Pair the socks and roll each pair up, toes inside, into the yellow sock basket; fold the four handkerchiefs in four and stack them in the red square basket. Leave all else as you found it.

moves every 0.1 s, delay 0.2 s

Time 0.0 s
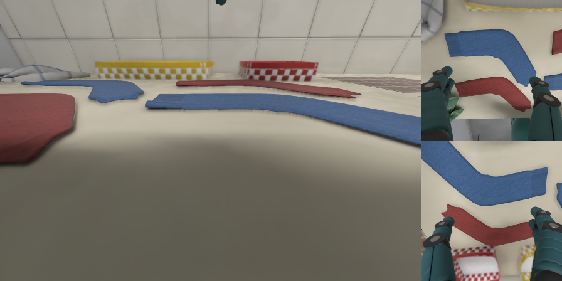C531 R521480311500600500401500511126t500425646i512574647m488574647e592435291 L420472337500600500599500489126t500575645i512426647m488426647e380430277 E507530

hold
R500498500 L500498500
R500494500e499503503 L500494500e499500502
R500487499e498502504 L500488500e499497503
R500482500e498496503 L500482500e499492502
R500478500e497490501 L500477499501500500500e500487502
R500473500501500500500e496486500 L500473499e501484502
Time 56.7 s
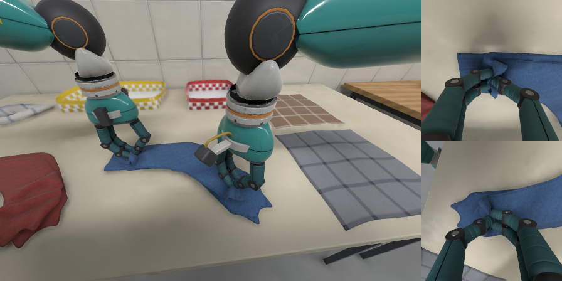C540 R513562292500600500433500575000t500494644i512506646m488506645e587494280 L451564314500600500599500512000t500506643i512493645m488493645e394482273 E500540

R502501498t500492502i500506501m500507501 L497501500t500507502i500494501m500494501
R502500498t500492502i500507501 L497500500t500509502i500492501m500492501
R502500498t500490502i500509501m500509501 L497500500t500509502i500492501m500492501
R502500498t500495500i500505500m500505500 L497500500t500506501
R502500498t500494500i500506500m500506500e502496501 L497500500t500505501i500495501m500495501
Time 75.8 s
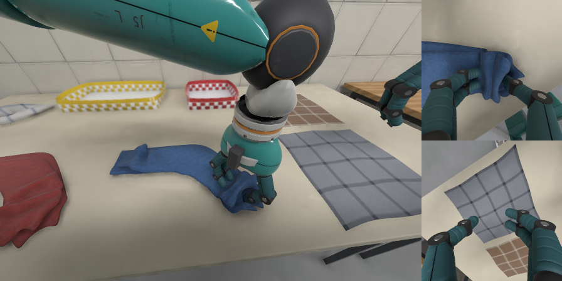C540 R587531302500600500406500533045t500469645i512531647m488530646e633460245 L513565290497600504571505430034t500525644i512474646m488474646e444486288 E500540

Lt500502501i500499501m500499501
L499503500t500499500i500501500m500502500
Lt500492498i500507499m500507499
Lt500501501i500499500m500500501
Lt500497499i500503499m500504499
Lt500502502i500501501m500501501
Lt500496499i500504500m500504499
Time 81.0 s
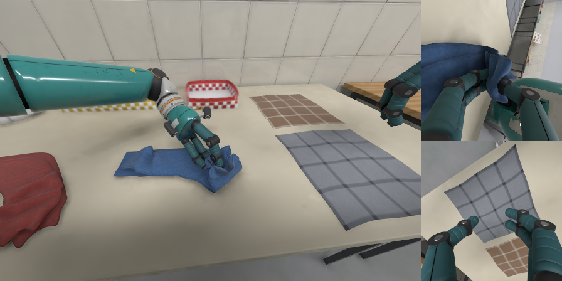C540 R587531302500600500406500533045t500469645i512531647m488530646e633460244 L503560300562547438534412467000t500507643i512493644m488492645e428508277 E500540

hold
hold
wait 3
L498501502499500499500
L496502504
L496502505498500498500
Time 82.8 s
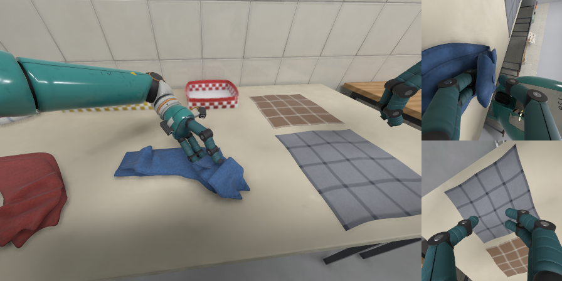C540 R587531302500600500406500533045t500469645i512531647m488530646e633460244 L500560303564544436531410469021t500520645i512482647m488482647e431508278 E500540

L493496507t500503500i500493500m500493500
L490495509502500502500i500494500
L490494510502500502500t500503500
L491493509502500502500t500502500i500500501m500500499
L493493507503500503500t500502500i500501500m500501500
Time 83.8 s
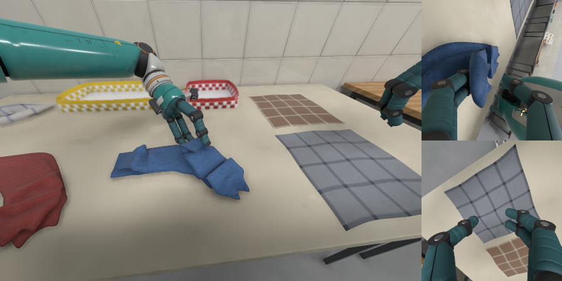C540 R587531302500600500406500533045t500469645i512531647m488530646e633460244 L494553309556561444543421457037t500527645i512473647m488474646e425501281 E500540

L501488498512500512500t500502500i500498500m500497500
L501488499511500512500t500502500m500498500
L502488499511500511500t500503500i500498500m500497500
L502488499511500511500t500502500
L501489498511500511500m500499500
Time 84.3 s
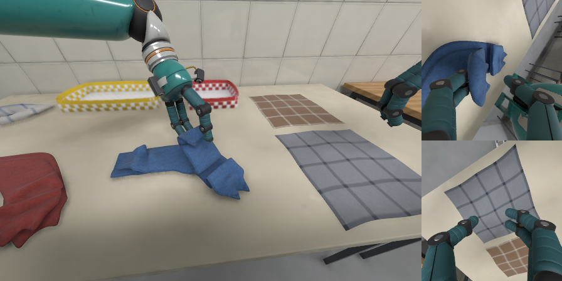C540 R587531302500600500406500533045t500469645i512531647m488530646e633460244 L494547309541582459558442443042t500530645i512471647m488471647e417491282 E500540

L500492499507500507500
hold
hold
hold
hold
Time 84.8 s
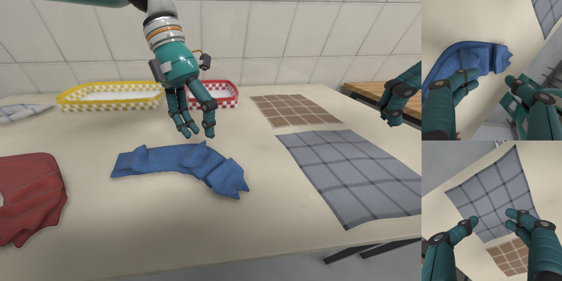C540 R587531302500600500406500533045t500469645i512531647m488530646e633460245 L494543309530591470564458436045t500531645i512470647m488470647e416483284 E500540

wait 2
R480505497500504501500t500503500i500497500m500497500 L494504502499499499500t500497500i500503500m500503500
R459511494501507501500m500498500 L488508505498498498500t500495499i500504499
R450514493501508501500i500497500m500497500 L484510506497498497500t500497500i500503500m500503500
R451513493501508501500i500499500m500499500 L484509506497498497500t500495500i500505500m500505500
R452513493501509502500t500505499i500496499m500496499 L484509506497498497500m500505500
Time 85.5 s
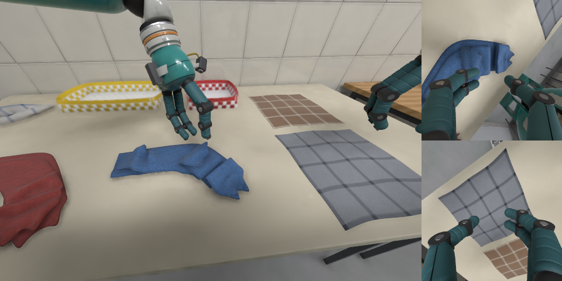C540 R578533300499600501407499538042t500470645i512529647m488529646e631463248 L492545310532590469565456438041t500529645i512472647m488471647e414485283 E500540

R451513492501509502500t500504500i500495500m500496500 L485508506498498497500t500496500i500505500m500505500
R451513492501509502500t500504500m500496500e476517527 L485509506498497497500t500495500i500505500m500505500
R451513492501508502500t500503501i500493501m500493501 L485509506498497497500i500505500m500505500
R451513493501508502500t500504500i500496500m500496500 L484509505497498497500t500496500i500505500m500505500
R452514492501509502500t500508500i500495500m500493500 L485509505497498497500t500496500i500505500m500505500
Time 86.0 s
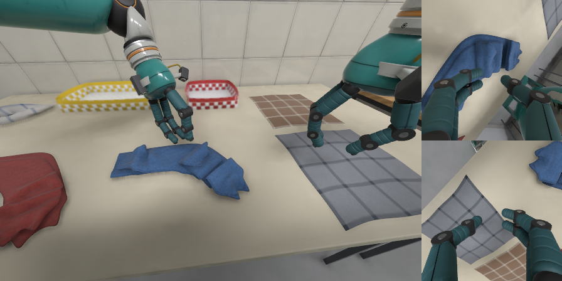C540 R552540296497600502415496552032t500475645i512524646m488525646e621473263 L483550313538586466564449443029t500523645i512478646m488478646e410488280 E500540

R453513493502509502500t500505500i500495500 L487509505498498497500t500496500i500505500m500505500
R454513493502508502500t500504500i500495500m500495500 L488510505498498498500t500496500i500505500m500505500
R459514494501508502500t500504500i500495500m500496500 L492510503t500496500i500505500m500505500
R465514495501508501500t500504500i500495500m500496500 L496511501t500496500
R474514496501505501500t500504500i500495500m500495500 L498511501500500500500t500496499i500503499m500503499
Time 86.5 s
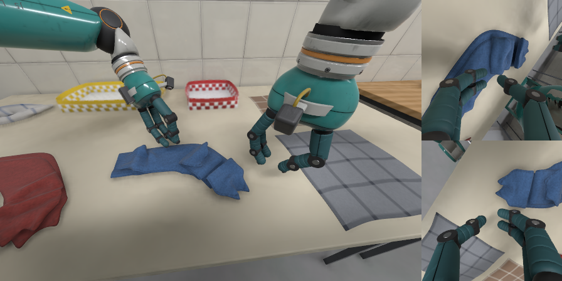C540 R527548293495600505424492564018t500482645i512517647m488517646e603485275 L476555315544582464564443448015t500517645i512485647m488485647e407492278 E500540

R481515498500502501500t500501500i500498500m500499500 L499511500t500490496i500508497m500508497
R489516500t500506498i500495498m500495498 L500511500t500498500i500502500m500502500
R493517500t500501500i500498500m500499500 L501511500t500495498i500505499m500505499
R497517501t500505498i500495498m500496499 L500507500t500505502i500497501m500497501
R499515501t500499501i500501501m500500501 L500503500t500503502i500497501m500497501
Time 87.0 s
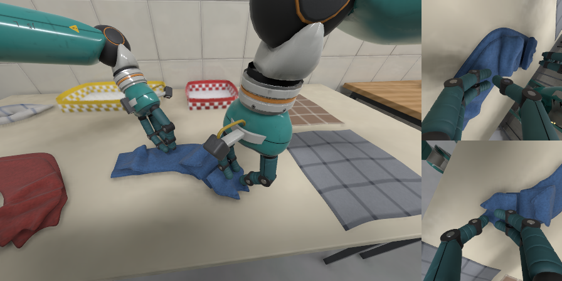C540 R514556291494600506430491570008t500487645i512511646m488512646e591493279 L475561316544582463564442449000t500509643i512492645m488492645e409495277 E500540

R499509501t500502500i500498500m500499500
Rt500498502i500502501m500501501
Rt500499501
hold
hold
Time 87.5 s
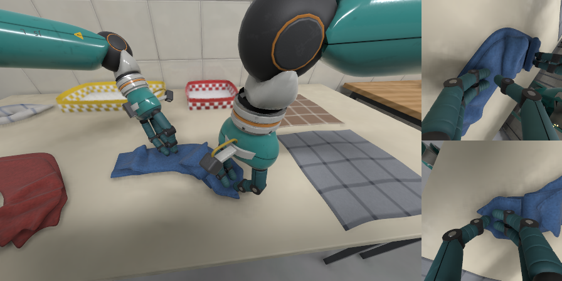C540 R512562292494600506429491570005t500489645i512510646m488511647e590496278 L475562316544582463564443448007t500512646i512489646m488489646e409496277 E500540

L500502500
L500503500
L500504500
L500504500
L500504500
L500504500
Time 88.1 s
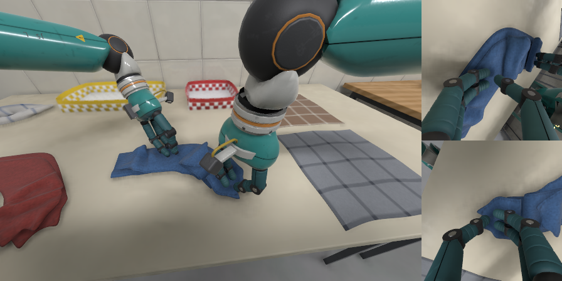C540 R513562292493600506429491570005t500488645i512510647m488511647e590496278 L475564316544582463564443448006t500512646i512489646m488489646e410496277 E500540

L500504500i500498501
hold
L500503499m500497502
R500500500 Li500495502m500496502
Lm500495502
Li500494502m500494502
hold
R500501500 Li500493503m500493503
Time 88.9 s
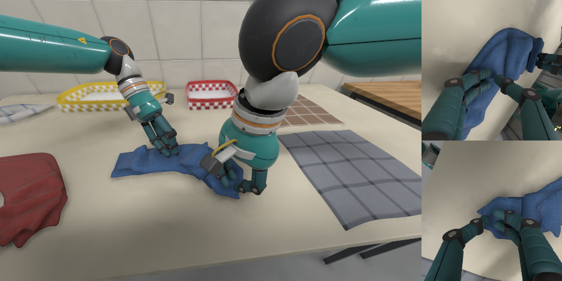C540 R513562292493600506429491570005t500488645i512510647m488511647e590496278 L475564316544582464564443448004t500512646i512491646m488491646e410496277 E500540

hold
R500502501 Li500493503m500493503
Li500493503
R500502501 Li500492502m500493502
Lm500492502
R500501500
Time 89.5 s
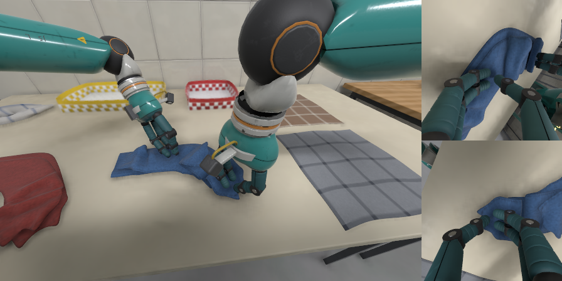C540 R513563292493600506429491570005t500488645i512510647m488511647e590497278 L475564316544582464564443448005t500512646i512490646m488490646e410496278 E500540

R500501500 Li500492503
R503502498 L499503500i500492503m500492503
R505502495
R507502493500500499500 Li500492503m500492503
R508502493 Li500492503m500492503
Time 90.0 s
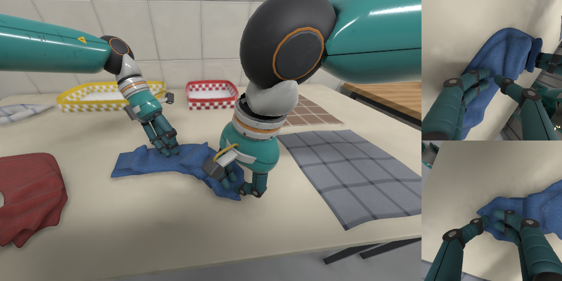C540 R513563291493600506429491570005t500489645i512510647m488511647e590497278 L475564316544582463564443448006t500512646i512489646m488489646e410496278 E500540

R508502494
R507502494499500500500t500498501
R507502493
R507502493499500499500t500497501
R508502493 L499503500i500492503
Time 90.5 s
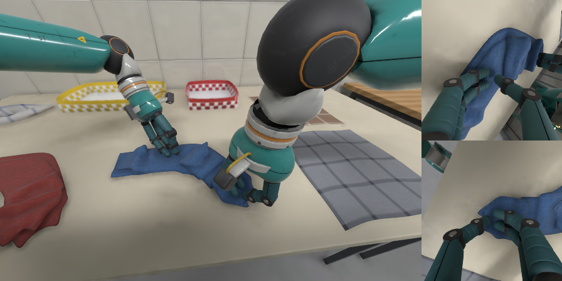C540 R517564287494600506429492570003t500490645i512510647m488511647e594497276 L475564316544582463563442448007t500513646i512489647m488489647e410496278 E500540

R508502493t500496502
R508502493t500495502 Lm500492502
R507502493499500499500
R507502493t500495502
R507502493
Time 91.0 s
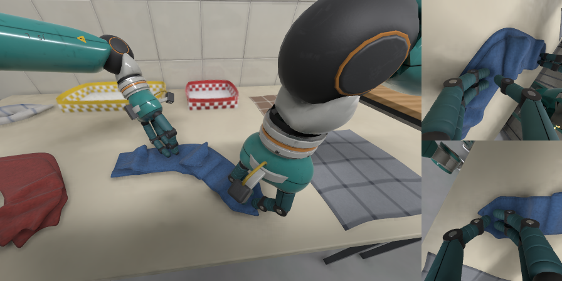C540 R521564284495600505429493570004t500490645i512510647m488511647e597497275 L475564316544582463563443448007t500513646i512488647m488488647e410496278 E500540

R508502493t500495502 Li500493502
R507503494499500499500
R505503496t500495502 Lm500493502
hold
R501502500
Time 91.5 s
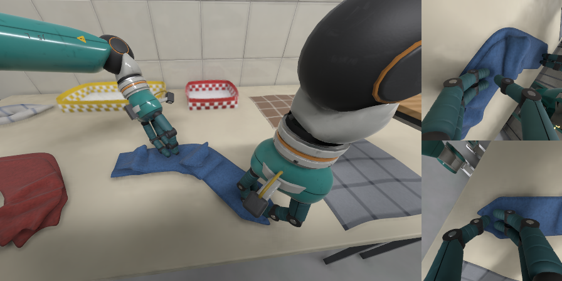C540 R524564280496600504429494570004t500489645i512510647m488511647e600497273 L475564316544582463563443448008t500513646i512488647m488488647e410496278 E500540

Rt500494502
R500499501 Lm500494502
R498493502501500501500
R496487505501500502500t500496502 Li500493501
R494483508501501502500t500501500
R492484510501501502500t500504499
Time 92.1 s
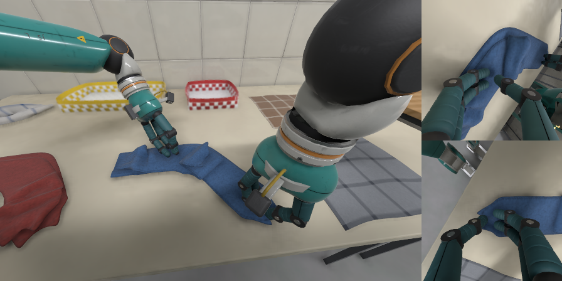C540 R524562280495600505429493570010t500484647i512510647m488511647e601496273 L475564316544582463563443448007t500513646i512488647m488488647e410496278 E500540

R488488513502500502500
R484492516t500503499 Li500494502
R481495519502500501500 L499504500
R479497521502500502500
R479498522 Li500495503
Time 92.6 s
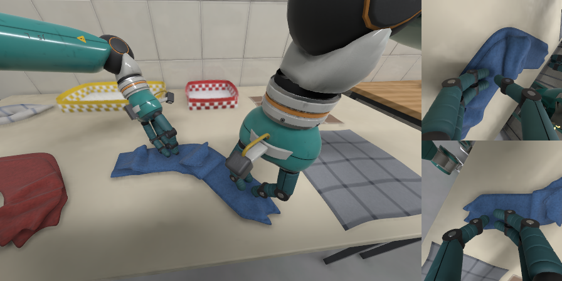C540 R518555287493599507430490570006t500487646i512510647m488511647e597493276 L475564316544582463564443448008t500513646i512488646m488488647e410496278 E500540

R479499522501500502500 Lm500495502
R479498522502500502500
R480499521502500502500
R481500520502500502500
R482501518502500502500
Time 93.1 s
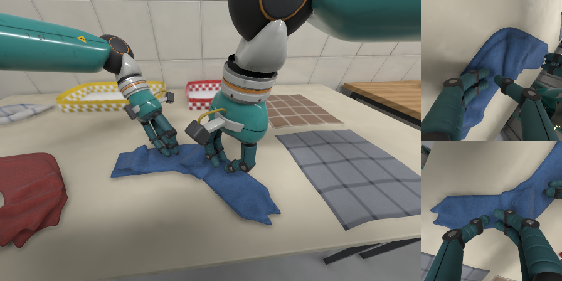C540 R506554299489599510430485570006t500488646i512510647m488511647e587493281 L475564316544582464564443448007t500513646i512489647m488489647e410496278 E500540

R485504515
R489507512 Li500494502
R491510510
R493511508
R493512507
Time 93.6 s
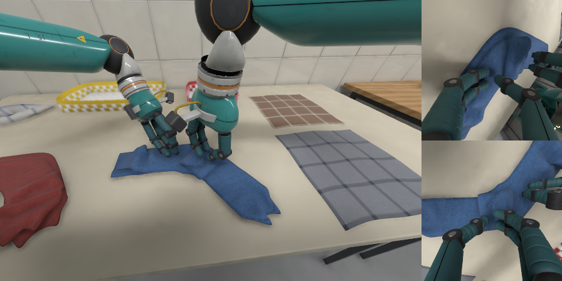C540 R498556307487598512430483570006t500488646i512510647m488511647e579494283 L475564316544582464564443448007t500513646i512489647m488489647e410496278 E500540

R494512507
R496508504
hold
Li500494501
hold
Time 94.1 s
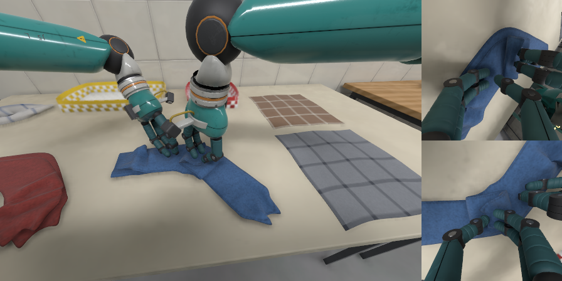C540 R495560310487598512430482570006t500488646i512510647m488511647e574496283 L475564316544582464564443448007t500513646i512489647m488489647e410496278 E500540

hold
L499504500
R499501500
R499502501
Li500494502m500494502
R500502500 Li500494503
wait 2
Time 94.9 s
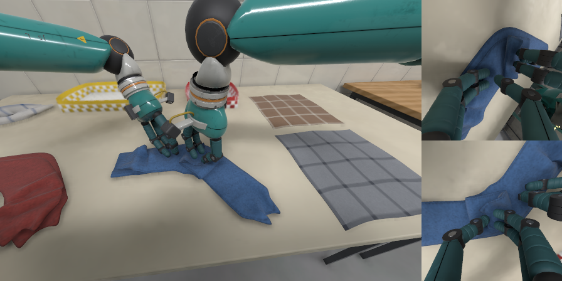C540 R495561310487598512430482570006t500488646i512510647m488511647e574497283 L475564316544582463564443448007t500513646i512489646m488489647e410496278 E500540

R500501501
R500502501
hold
Lm500493502
hold
Rt500501499
hold
R499501501500500499500
R499501501498500497500
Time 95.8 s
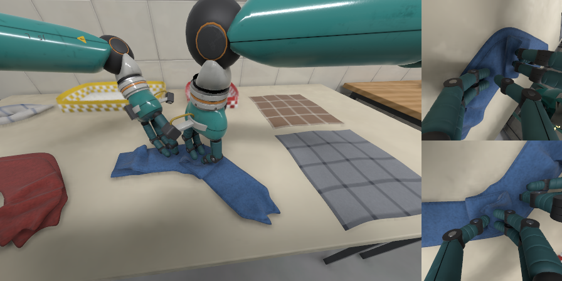C540 R495562310487598512430482570005t500488645i512510647m488511647e574497283 L475564316544582464564443448007t500513646i512489647m488489647e410496278 E500540

R500501500496500496500
R500501500495500495500t500500501
R500502501495499495500
R500502501495499495500
R501501500496500495500t500499500
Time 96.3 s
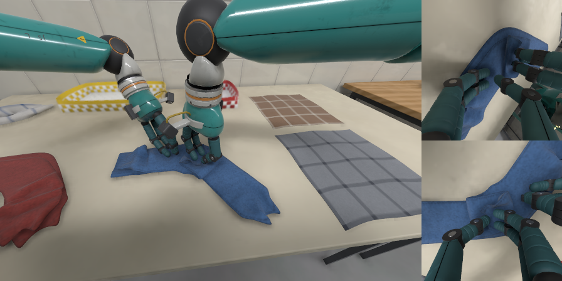C540 R495562310493600506429491570005t500489645i512510647m488511647e571496284 L475564316544582464564443448007t500513646i512489647m488489647e410496278 E500540

R503501497497500496500
R506502494497500497500m500499500 Li500493502
R507502493498500498500
R507502493498500498500
R508502493498500498500
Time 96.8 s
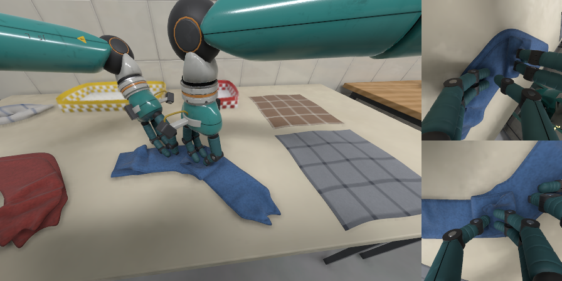C540 R497562308500600500429500570005t500489645i512511647m488511647e567495284 L475564316544582464564443448007t500513646i512489647m488489647e410496278 E500540

R508502493498500498500
R508502492498500498500
R508502492498500498500
R508502492i500499500
R509502491
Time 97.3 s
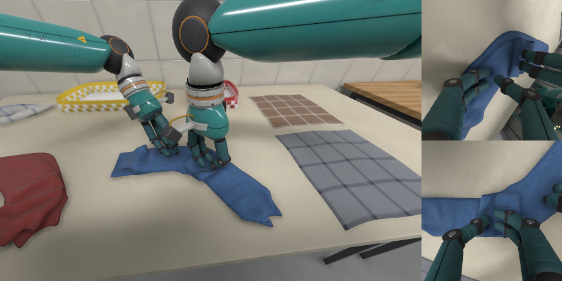C540 R500562305503600497429504570006t500488645i512511647m488511647e569495284 L475564316544582463563443448007t500513646i512489647m488489646e410496278 E500540

R510502490
R510502490
R510501491 Li500492502
R509502491i500498500 Lm500493503
R509502491
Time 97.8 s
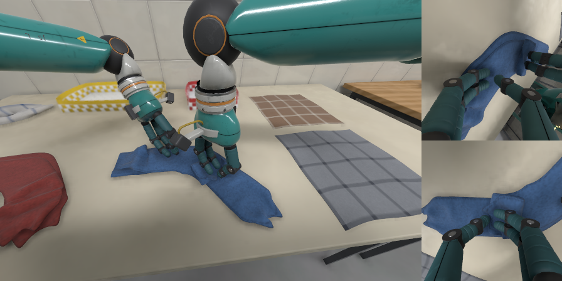C540 R505562300504600497428505570006t500488645i512511647m488511647e574496283 L475564316544582463563443448007t500513646i512489647m488489646e410496278 E500540

R509501491
R509501491
R509500491i500501500
R508501491
R508502492m500501500
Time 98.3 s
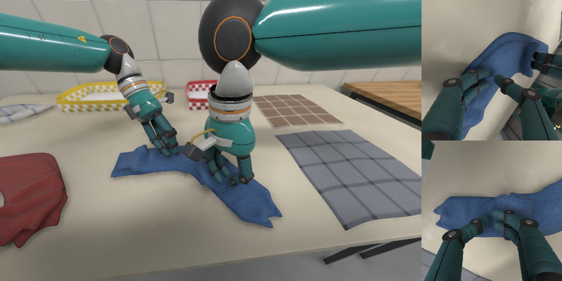C540 R510563295504600497429505570005t500488645i512510647m488510647e579497282 L475564316544582463563443448007t500513646i512488646m488489647e410496278 E500540

R508502491 Lm500493502
R509501491
R509501491
R508501491
R508501491
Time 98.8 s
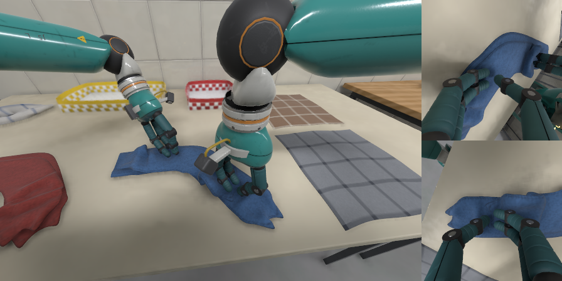C540 R514563290504600497429505570006t500488645i512511647m488511647e585497280 L475564316544582463563443448007t500513646i512488646m488489647e410496278 E500540

R509501491m500499500 Li500493503
R509501491
R509501492i500499499 Lm500493502
R508501491
R508501491 Li500493502m500493501
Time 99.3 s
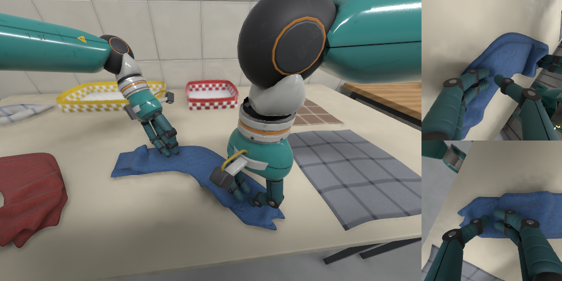C540 R519563285504600497429505570006t500488645i512511647m488511647e590498278 L475564316544582463563443448007t500513646i512488647m488489647e410496278 E500540

R505501495
hold
Lm500493502
hold
Ri500499501 L500499500t500503500i500491502m500491502
L498494499501500501500i500490502m500490502
L496488498502501503500t500504500i500489502m500489502
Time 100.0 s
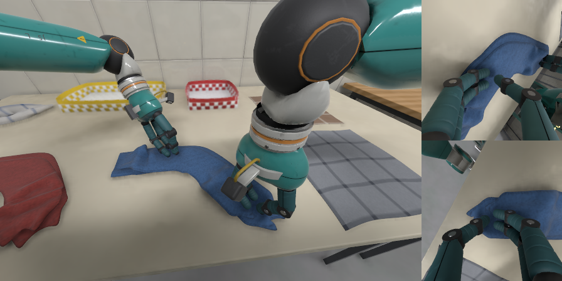C540 R521563282504600497429505570005t500488645i512510646m488510647e593498276 L475564316544582464564443448007t500513646i512489647m488488646e410496278 E500540

L496480497503501504500t500504500i500491501m500491501
L497474496504501505500t500504500i500497499m500498500
Ri500501500 L497472497505501505500t500504500i500501498m500502499
L496473497504502505500t500504499i500502498m500502498
L497476497503502505500t500505500i500499499m500500499
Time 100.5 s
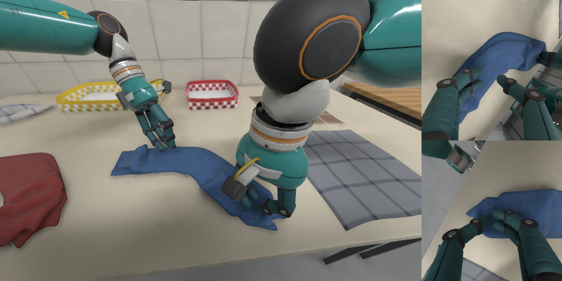C540 R521563282504600497429505570005t500488645i512510647m488510647e593498276 L474556315539586467566449445024t500518646i512477648m488476648e405490277 E500540

Ri500501500 L498481498503501504500t500504500
L499489499
hold
Ri500501500
hold
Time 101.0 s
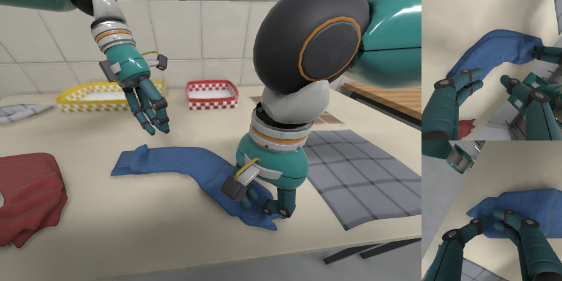C540 R521563282504600497429505570005t500488645i512510646m488510647e593498276 L472544314532591472568458441029t500524646i512477647m488478647e402483278 E500540

hold
R501501500
R502502499500501501500i500501501
R502502499501501501500
R502502499i500501501m500501500
R504502497500500500500
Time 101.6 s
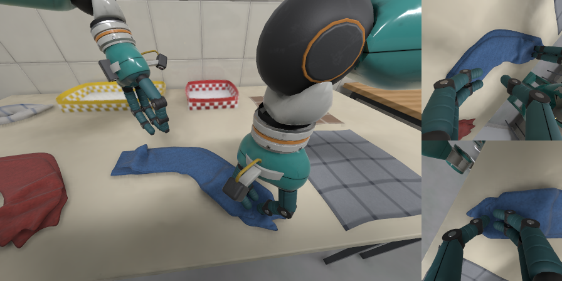C540 R522563282503600497429504570005t500488645i512510646m488510647e594498276 L472544314532590472568457441030t500524646i512477647m488478647e402483278 E500540

R507502494499500500500
R508502492498500499500
R508502492
R508502492499500498500
R508501492498500498500
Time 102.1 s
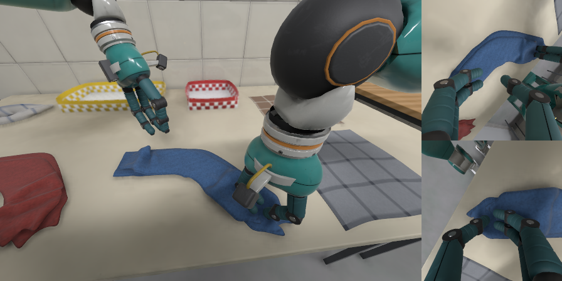C540 R524563280503600496429505570005t500488645i512511646m488511647e596498275 L472544314532590472568457441030t500524646i512477647m488478647e402483278 E500540

R508501492498500498500
R509501492i500501501
R509501492499500498500
R508501492498500498500
R508501492
